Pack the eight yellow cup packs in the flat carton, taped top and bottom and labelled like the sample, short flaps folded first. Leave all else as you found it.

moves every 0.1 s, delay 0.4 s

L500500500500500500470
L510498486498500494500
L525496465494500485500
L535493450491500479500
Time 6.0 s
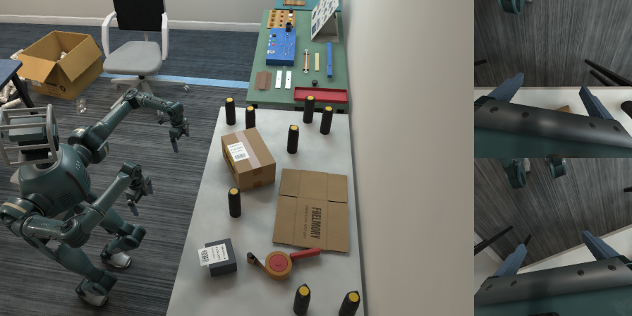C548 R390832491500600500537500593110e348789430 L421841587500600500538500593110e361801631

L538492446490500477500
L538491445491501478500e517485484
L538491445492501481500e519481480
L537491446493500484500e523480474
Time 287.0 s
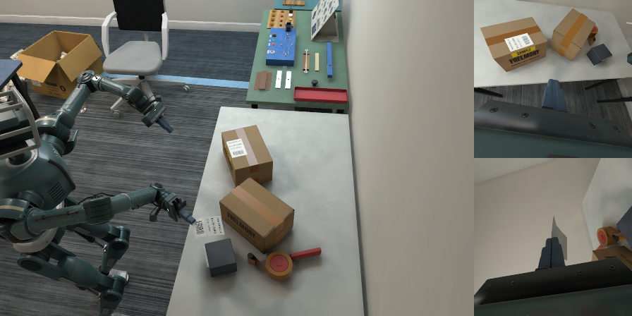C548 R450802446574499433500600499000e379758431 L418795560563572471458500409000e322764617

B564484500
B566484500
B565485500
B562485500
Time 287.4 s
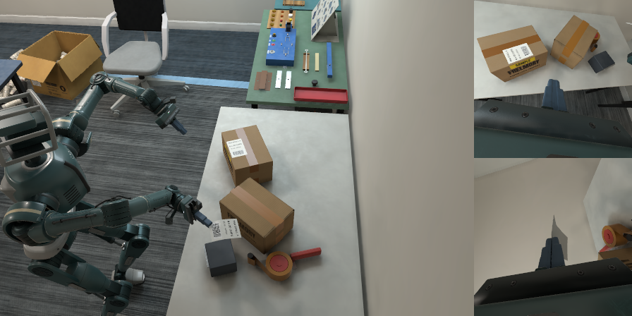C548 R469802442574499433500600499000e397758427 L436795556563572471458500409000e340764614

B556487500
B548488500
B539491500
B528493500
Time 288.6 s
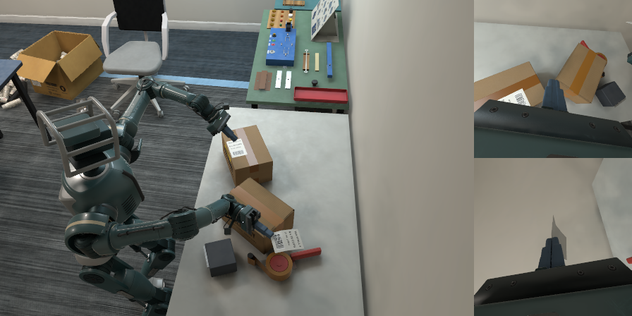C548 R521802430574499433500600499000e449758415 L488795544563572471458500409000e392764601

R497489504512505501500
R494480508526510503500
R491484512537515504500
R490500514542517505500
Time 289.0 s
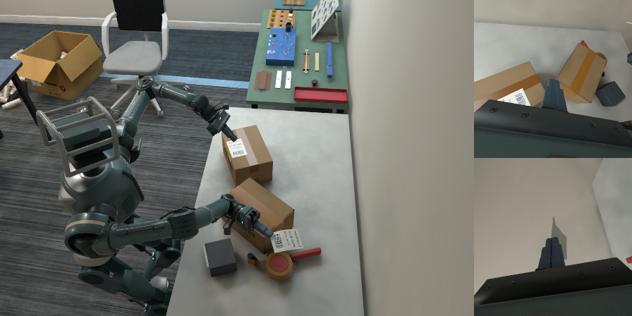C548 R521803430574499433500600499000e449758415 L488795544563572471458500409000e392764601

R489508517544521505500
R488509518544524505500
R488508519542527505500
R488507519540529505500 L500501496500499500500
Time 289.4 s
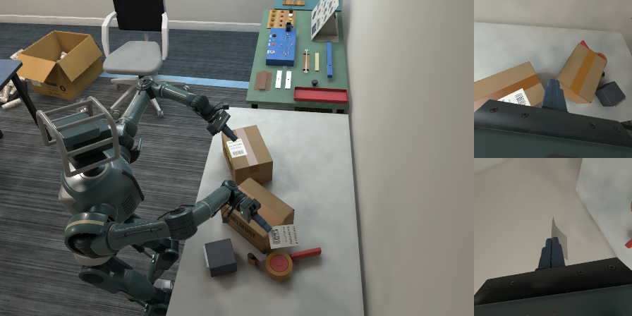C548 R519797433565524428499595530000e448754413 L488795544563572471458500409000e392764601

R488506520537532506500 L503507478500492501500
R488504520534535507500 L505514459500484501500
R488504521531537509500 L506517447501480501500
R488503521530538511500 L505517446501479501500e557477465
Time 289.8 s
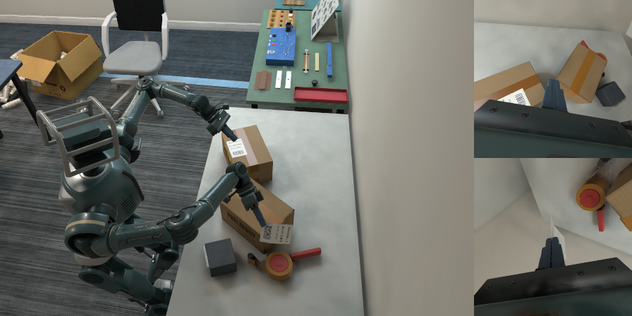C548 R514801440539571441513559579000e449757412 L489795544563572471458500409000e392764601

R489501522528539512500 L505516446500479501500e559478457
R490500521526540514500 L505516447500479500500e559483447
R491500522524541515500 L505517447499479499500e556489439
R492500521524541516500 L505517447499480499500
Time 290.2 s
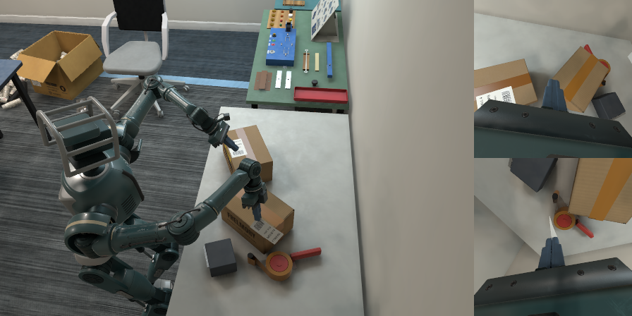C548 R509803449508596473551520584000e449760413 L490799530567573484476501403000e405759596

R493499519523540517500 L505516446500480498500
R494500517523540519500 L504515449500481498500
R496503515522540521500 L502510467500488499500
R498505512521539524500 L500504487
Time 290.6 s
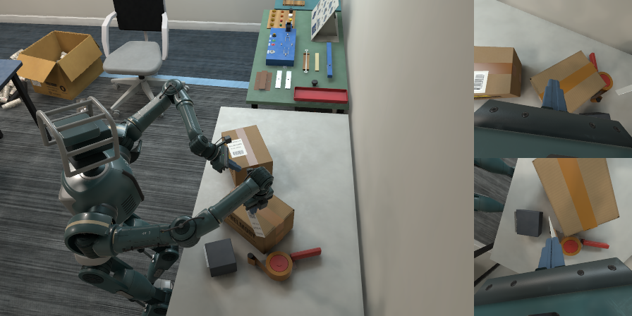C548 R504803458484598514588508547000e450765412 L493806508569573505505501400000e429752575

R500507510520537527500
R501509507520536529500e485542472
R502510504520534531500
R503510503521533532500
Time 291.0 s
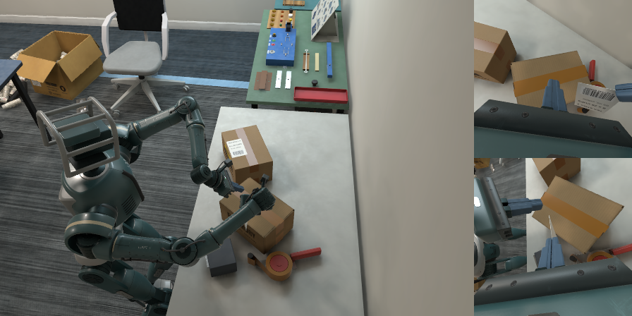C548 R502803465480581555596526497000e449776399 L495812489567571522530502405000e444754549

R504511503521532533500
R504514502521530532500
R504523501519526529500
R503532500515522524500
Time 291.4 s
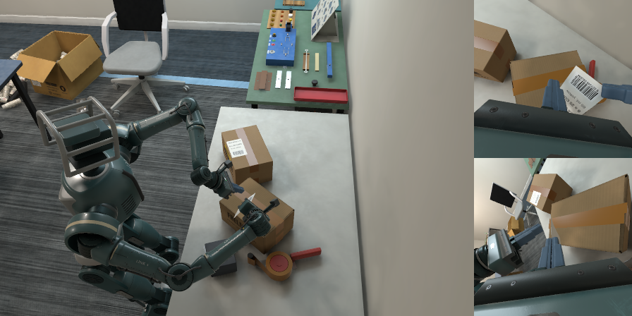C548 R502807468489554583567566466000e444793387 L494812489567571522530501405000e444754548

R502524500509513514500
R501510500
hold
hold
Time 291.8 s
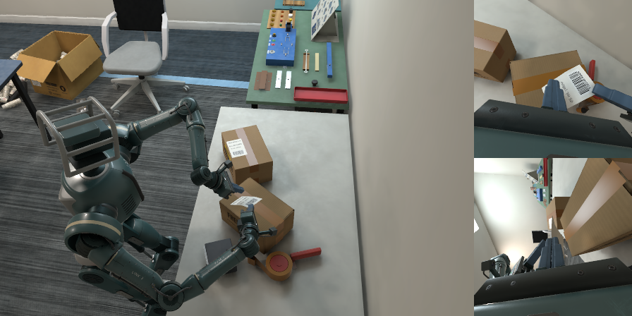C548 R504813469510527596515595472000e434808378 L494812489567571522530501405000e444754548

hold
hold
hold
R499499500 L499499500
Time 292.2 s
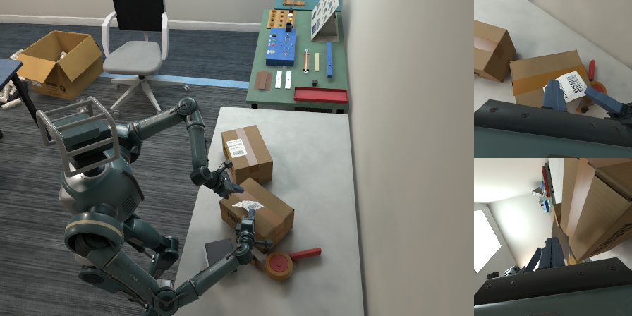C548 R504820469518521596500598479000e430813377 L494812489567571522530501405000e444754548

hold
R500500500
hold
hold
